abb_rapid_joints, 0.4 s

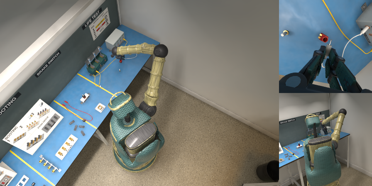R joints 155 35 20 113 -71 -64 1, 700 -368 106, 19 -32 -93, 66 -66 36, 11. Torso joints 463. Base. Camera -419 203 1847, 35 -25 -90, -59 -80 -1
MoveAbsJ [154.9,34.7,19.6,113.1,-70.9,-63.5,0.8], vmax, fine, tool0;
g_MoveTo 11.2;
Set_torso [463.1];
Set_base [0.0,0.0,0.0];

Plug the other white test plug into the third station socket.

MoveAbsJ [148.9,34.5,24.6,107.0,-59.7,-63.2,7.5], vmax, fine, tool0;
g_MoveTo 0.0;
